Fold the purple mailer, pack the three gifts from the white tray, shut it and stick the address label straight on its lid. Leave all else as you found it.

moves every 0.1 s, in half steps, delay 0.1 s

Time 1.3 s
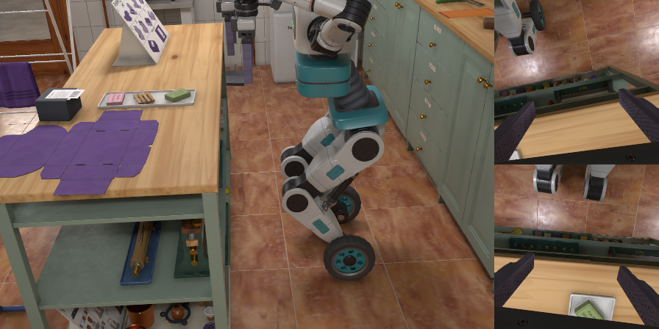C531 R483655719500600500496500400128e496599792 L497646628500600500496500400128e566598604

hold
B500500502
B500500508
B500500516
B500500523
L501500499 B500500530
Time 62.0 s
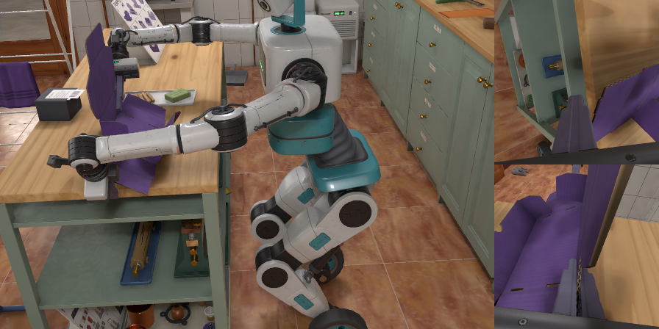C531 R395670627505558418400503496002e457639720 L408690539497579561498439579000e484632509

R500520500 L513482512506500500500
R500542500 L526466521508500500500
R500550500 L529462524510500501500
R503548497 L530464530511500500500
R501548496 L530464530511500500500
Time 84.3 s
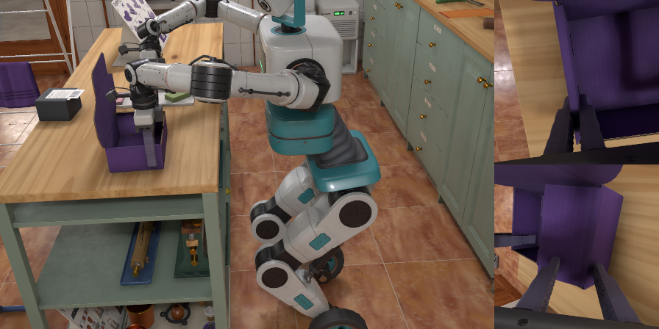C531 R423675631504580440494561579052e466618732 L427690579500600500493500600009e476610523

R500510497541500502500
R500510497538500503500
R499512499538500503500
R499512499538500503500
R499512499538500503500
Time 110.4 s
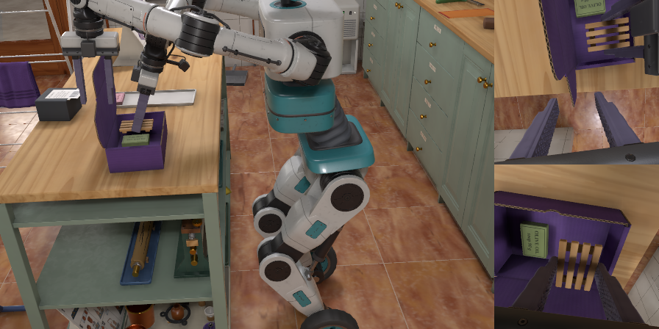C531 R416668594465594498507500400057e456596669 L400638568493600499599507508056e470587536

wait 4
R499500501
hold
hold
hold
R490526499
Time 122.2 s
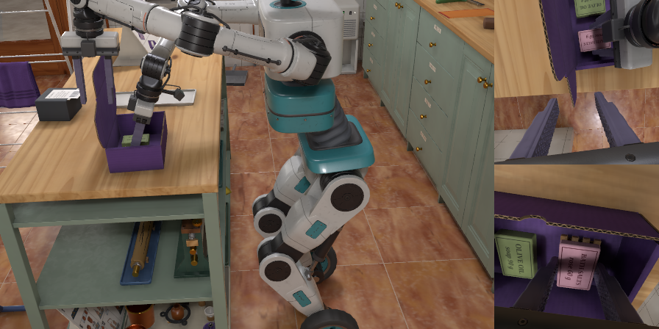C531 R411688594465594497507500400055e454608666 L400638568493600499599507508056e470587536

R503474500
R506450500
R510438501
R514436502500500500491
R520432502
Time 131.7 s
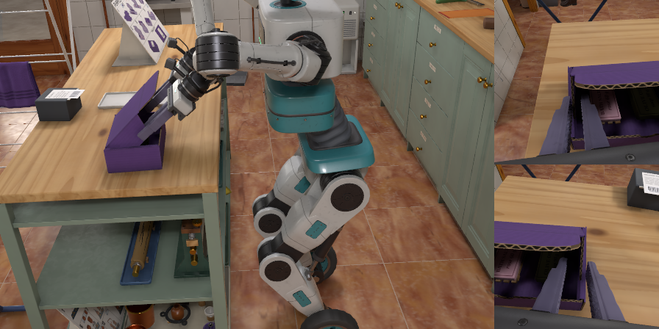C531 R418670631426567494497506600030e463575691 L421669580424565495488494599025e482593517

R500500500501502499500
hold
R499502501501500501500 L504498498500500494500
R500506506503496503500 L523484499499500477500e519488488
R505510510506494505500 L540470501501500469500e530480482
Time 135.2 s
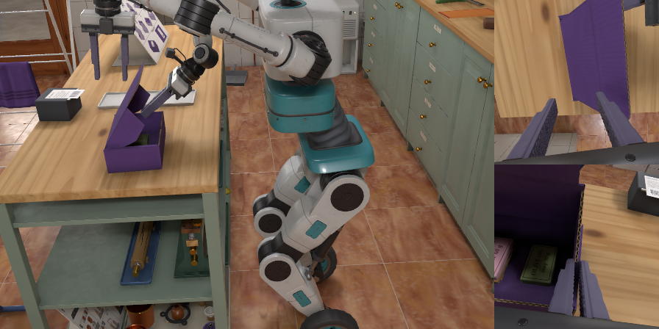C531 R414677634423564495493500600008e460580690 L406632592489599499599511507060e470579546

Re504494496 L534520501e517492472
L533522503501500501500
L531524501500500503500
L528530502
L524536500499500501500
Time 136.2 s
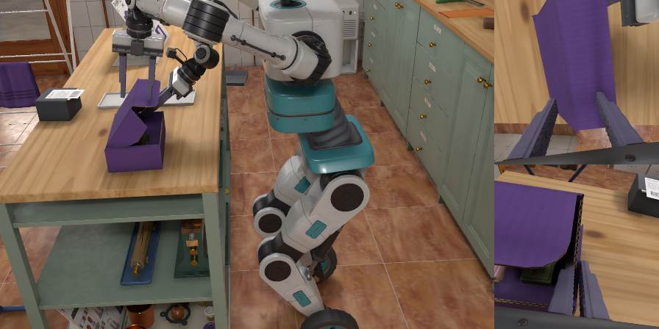C531 R414677634423563494492500600008e460580690 L420647593482598499598518507059e475580533

L486544498501500493500
L480542498500500489500
L480536498499500486500
L487522499
hold
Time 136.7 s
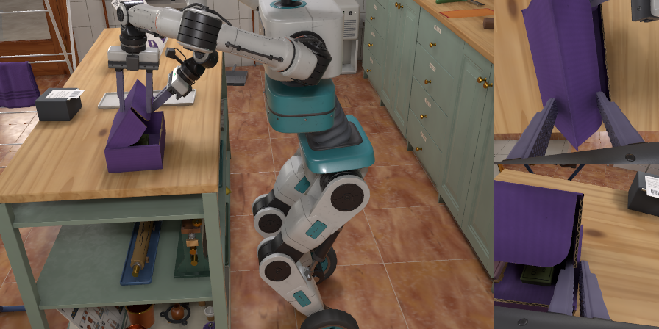C531 R414677634423564494493500600008e460580690 L417656593490600499599510507061e471586536

hold
hold
R500500500500500500520 L496508499500500506490
L493508499499500513490
L491506498498500517490e511488491
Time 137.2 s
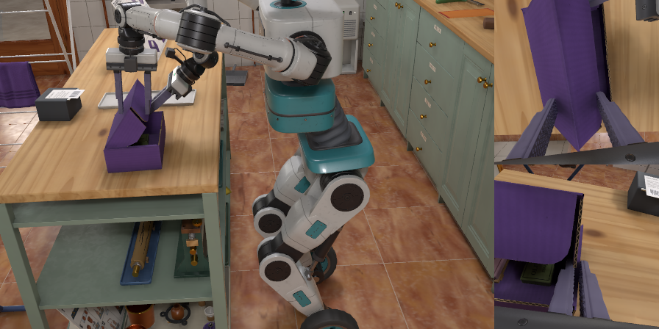C531 R414677634423564495493500600008e460580690 L416657593489599499599511507061e471586535

R504498501500502497500 L496504499499500516490
R526486502501500487500 L493500499498500517490
R550476505502500474500 L493500499499502516490
R556472516499498469500 L494500500499502510500
R551474528497496468500e537462572
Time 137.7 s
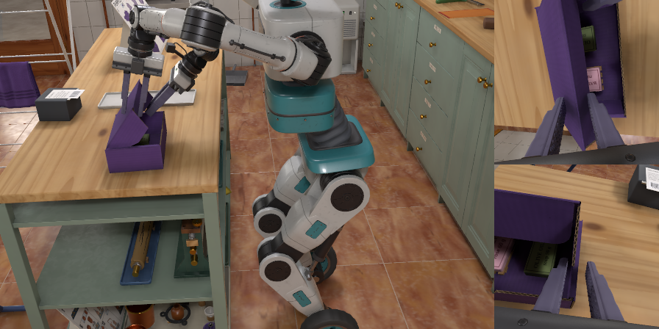C531 R419674635430571495493500600028e463575694 L415658593473596498596527507034e474584532

R535480551493492469500 L500500500500500500500
R518484563487490472500e537520640 L500500500
R508492545491494483500e523530602
R502500515497498494500
R500500500
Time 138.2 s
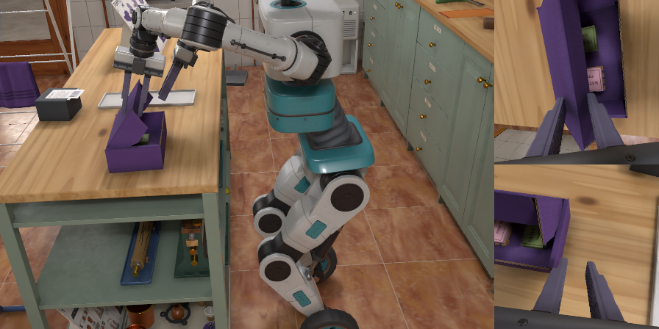C531 R427669647450585486488510599028e472574721 L415657593472596498596528507034e474583532

hold
hold
R498492514497498489500 L508514500498500517500
R496480529492496479500 L517526499497500533500
R496476534489494476500 L520534499497500536500
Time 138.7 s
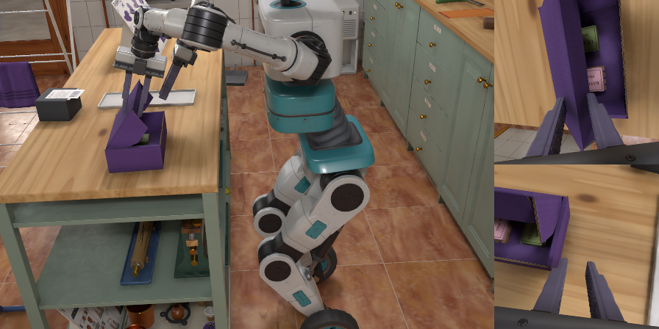C531 R427668648454587485488511599028e473575724 L415658593466594498594534507034e475583531

R494476533489494476500 L517534499497500536500
R494476533489496476500 L514536499497500536500
R497478530489496479500 L513536501497500533500
R499486518492496488500 L513532501e485508513
R499498507498498496500 L510524501500500497500
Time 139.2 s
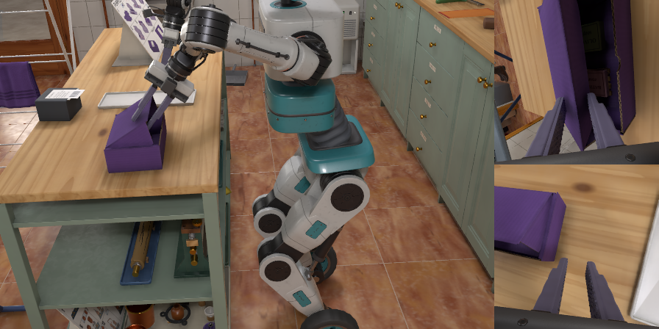C531 R426661658474593473487524596028e480582739 L420667593435576495576565505034e476584529

L508514500502500480500
R499500499 L507506501501500469500
L504502501502500477500
L501502501501500490500
hold
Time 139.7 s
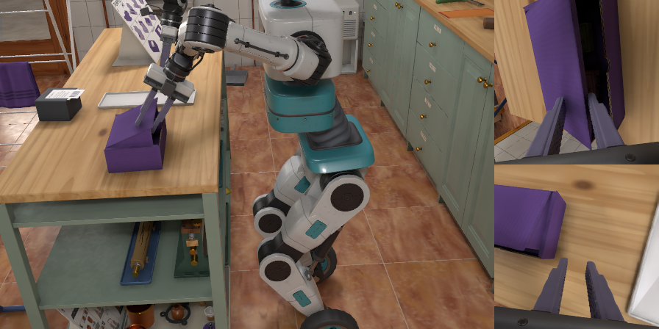C531 R426660658476593472487525596028e481583740 L422669594446584496584554506034e476583529

hold
L511504500501500484526
L523506499501500469500
L520506499503500464500
L513506498503500464500
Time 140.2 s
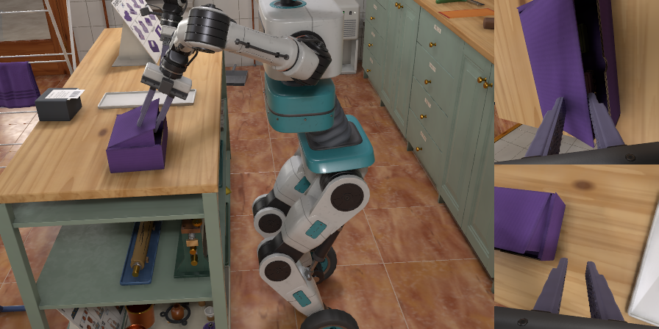C531 R426660658476593472487525596028e481583740 L424669594456590497590544506039e476583529

L507504498503500464500
L508510500503500464500
L507516501501500466500
L507520501501500466500e476520527
L504528501503500467500
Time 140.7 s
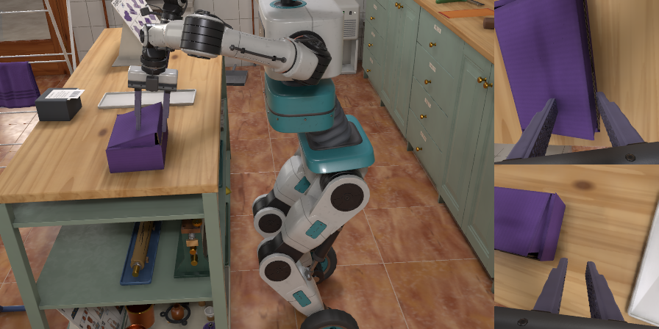C531 R426660658476593472487525596028e481583740 L427671593487599499599513507060e473588531

L503532500502500472500
L501522501501500484500
hold
hold
hold
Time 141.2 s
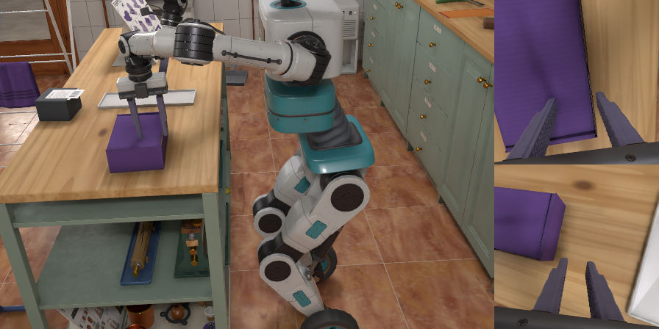C531 R426660658476593472487525596028e481583740 L427676594506600501600494507060e468592535

R454496523476508502500 L500468500500502497476
R410488548454518506500e536570568 L499432499500506497500
R395486561445522509500e540574563 L491422495499528501500
R395484558447522511500 L487434488497550506500
R395482558447520511500 L484452482497562506500
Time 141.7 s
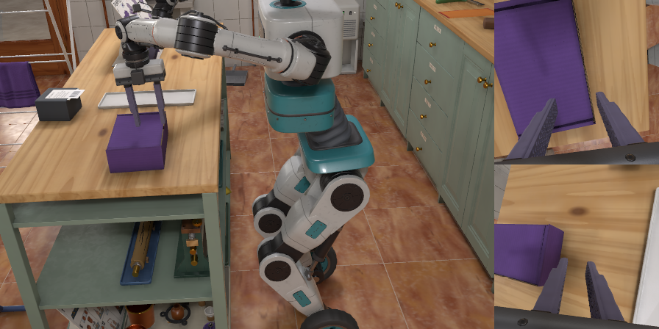C531 R413658665471584454494546588028e486595751 L427666594507600500600493502060e470588536

R395482561447520511500 L481464482497566506500
R394482565448522512500 L479468484496568507500
R395480564448522512500 L481470482496568507500e508490494
R395482564447522511500 L481470482496568507500
R401492561450522511500 L481470485496568507500
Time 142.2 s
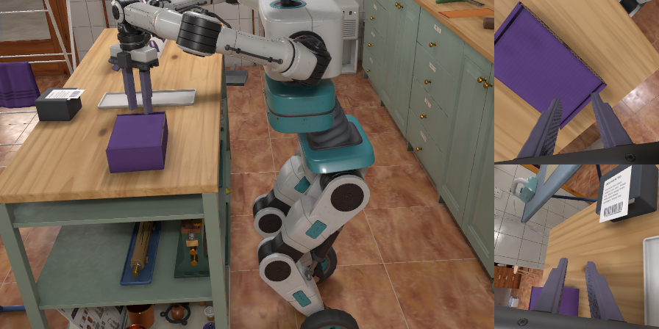C531 R381653684450545426503587550028e486614754 L422653588498600496579499438036e472586534

R426522546462516509500 L481472485496568507500
R453552528475510507500 L481472485497570506500
R475572510486506503500 L481470485497570506500
R493576499 L482472487497564506500e511496485
R501546496 L491482492499538504500e508494491
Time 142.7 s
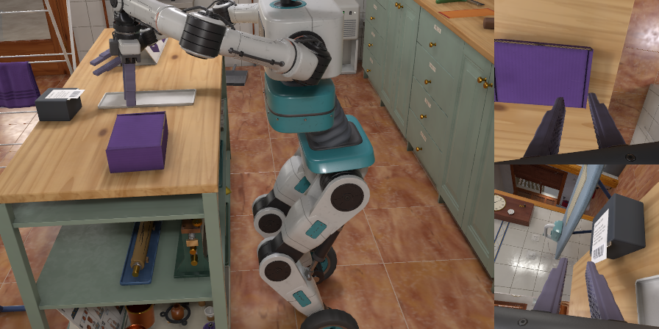C531 R363662695439517423502598520028e477632746 L416645584489599498523500403036e474587530

R500514497 L497494497
L500500500499502501500
hold
L500500500
hold
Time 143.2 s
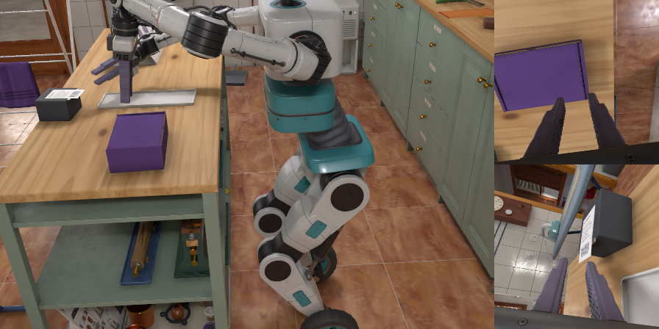C531 R363668695438517423502598520028e477635745 L415642583486599499506500400036e475586529

hold
R482516487
R466530472
R463528463
R469516469
R473508470
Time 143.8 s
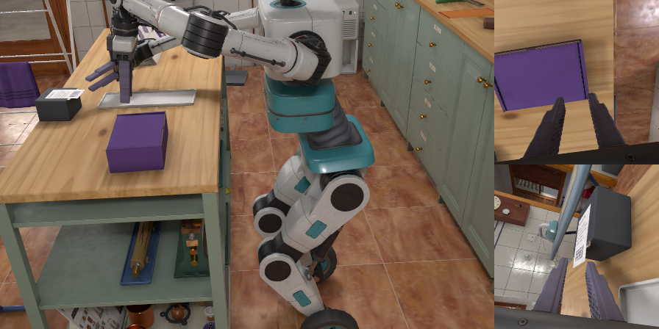C531 R357672690439517423502598520028e470638737 L415642583486599499506500400036e475586529

R476506473
R485504484
hold
R500500500
hold
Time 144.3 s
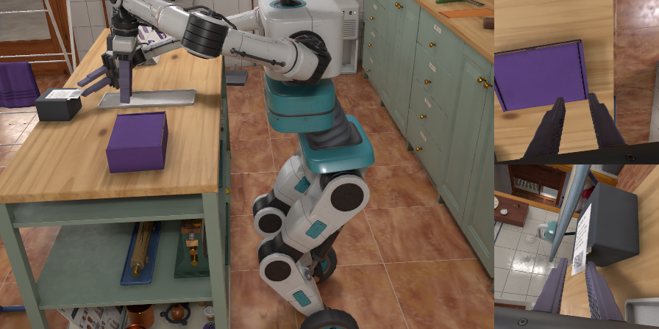C531 R353674684438517423502598520028e465640729 L415642583486599499506500400036e475586529

hold
hold
R500500500500500500472
hold
hold
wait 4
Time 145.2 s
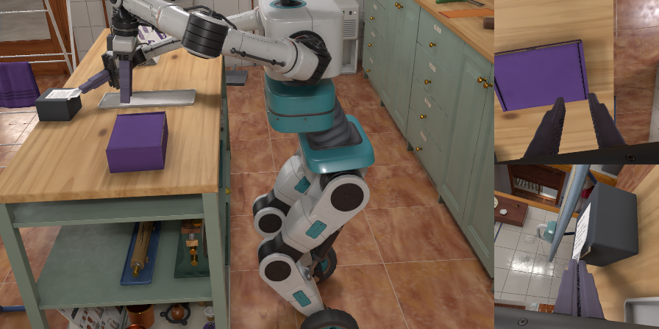C531 R353674684438517423502598520000e466640730 L415642583486599499506500400036e475586529

hold
R499486499
R500458500
R501438501
R504432498
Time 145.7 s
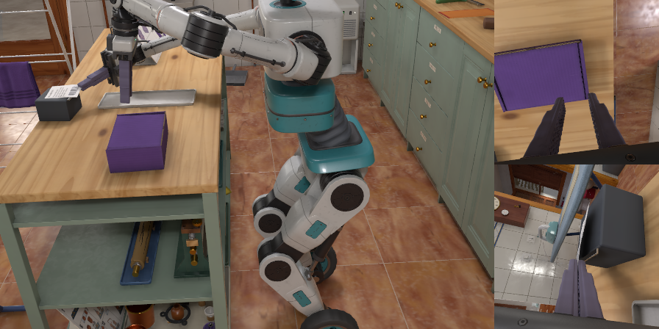C531 R352670684438517423502598520000e466638732 L415642583486599499506500400036e475586529

R519442482500498500500
R543460456500496500500e535468548
R561478436500496500500
R572494428500496500500
R574500422500494500500
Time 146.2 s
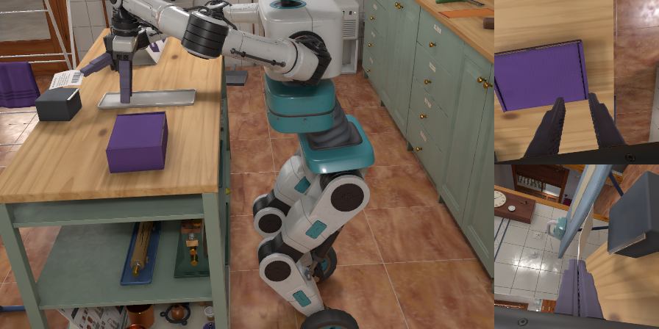C531 R361656675439517422501598521000e474629743 L415642583486599499506500400036e475586529

R576502420500494500500
R576500420499494501500
R574502422499494501500
R573502423500494500500
R574502422500492500500
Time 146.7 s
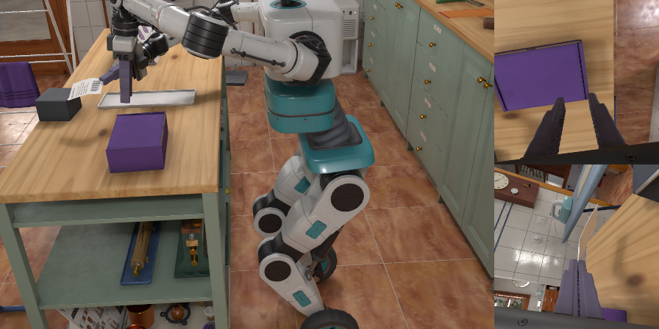C531 R382657654442517420500598520000e481630750 L415642583486599499506500400036e475586529

R576502423
R574502422500494500500
R574502422500494500500
R574502422500494500500
R574502422500494500500 L495504514
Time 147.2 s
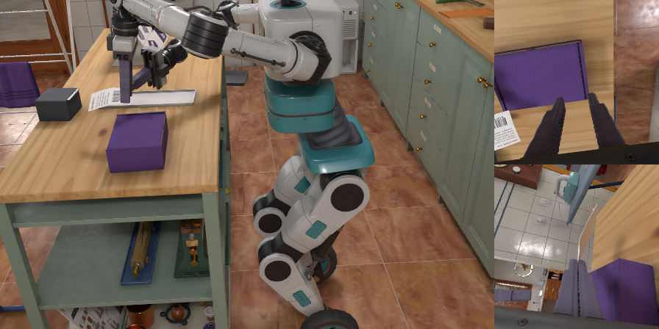C531 R403657632446517417499598521000e481632749 L415642583486599499506500400036e475586529

R573502423500494500500 L486514542
R569508430499494499500 L481520562
R561520439 L480522569500498500500
R545532454500498500500 L480526566
R522542476 L481532559
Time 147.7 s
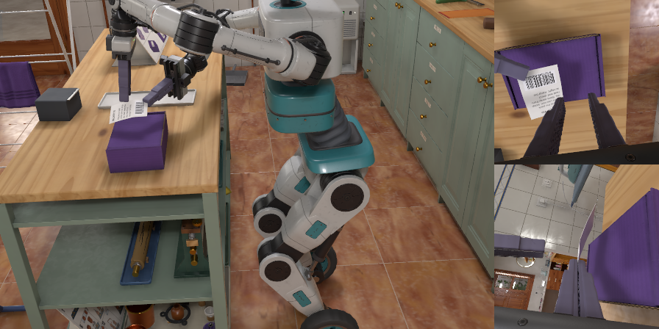C531 R423660612450517415499598520000e475639742 L411646595486599499507500400036e469587539

R505548494500498500500 L485544543
R500550500 L493560523
R500538500 L498552509
R500518500 L499524501
hold
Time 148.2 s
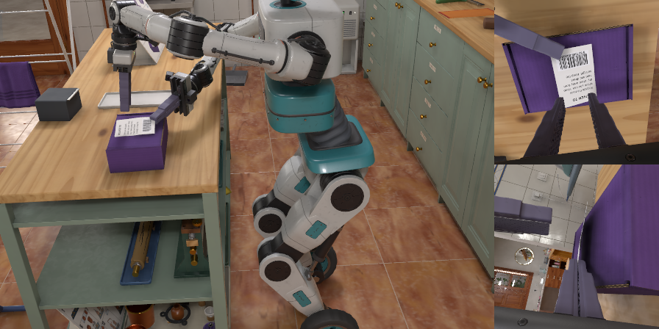C531 R425672609451517414498598520000e478650739 L408659605486599498507499400036e464592546

hold
R504500504 L503524500e500502497
R510500509500502500500 L504546501
L503554503
L503550503
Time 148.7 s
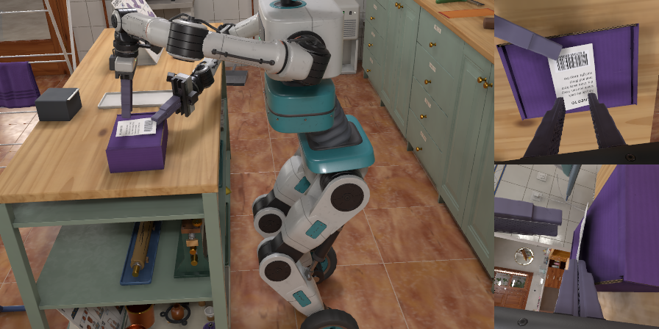C531 R427672610450517415498598520000e479651740 L409664605486599499507500400036e463594546

R500500500 L503540500
L500530500
L500524500
R500500500 L501520501
L500514500
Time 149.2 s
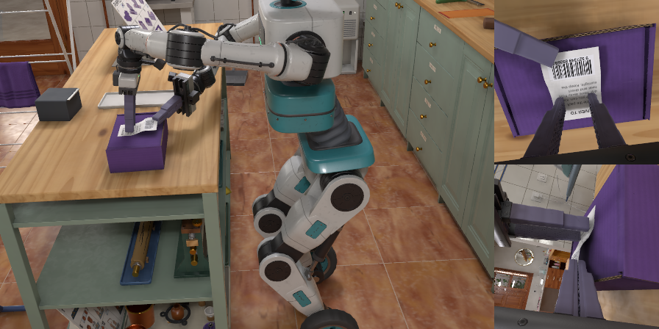C531 R427672611450517415499598520000e480651740 L409675605486599499507500400036e462599545

hold
hold
R500498500500500500512
hold
hold
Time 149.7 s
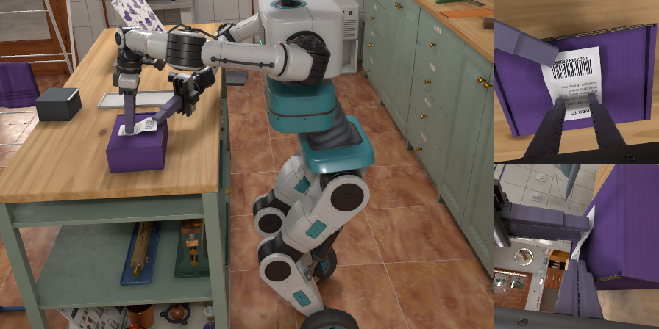C531 R427672611450517415499598521000e479650740 L409675605486599499507500400036e462599545

hold
L500508500
hold
R503502503
R514502505
